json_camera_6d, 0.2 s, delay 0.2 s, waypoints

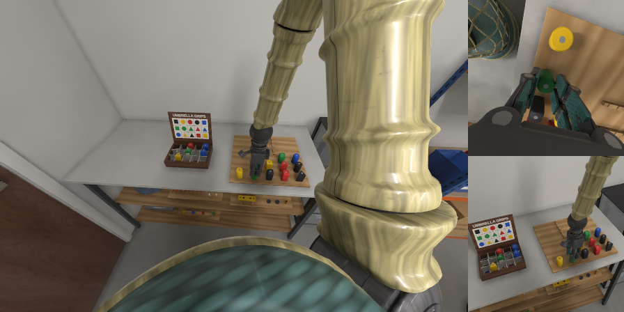R 102 67 755, 0 70 72, 7 -72 69, 30. Base. Head -24 46. Camera 661, 0 -70 -72
{"arm": {"position": [0.102, 0.067, 0.755], "rotation": [-0.998, -0.050, 0.048, 0.070, -0.717, 0.694], "gripper": 0.030}, "base": [0.000, 0.000, 0.000], "head": [-0.418, 0.799]}

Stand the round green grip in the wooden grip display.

{"arm": {"position": [0.101, 0.060, 0.747], "rotation": [-0.997, -0.051, 0.054, 0.074, -0.713, 0.697], "gripper": 0.000}, "base": [0.000, 0.000, 0.001], "head": [-0.408, 0.798]}
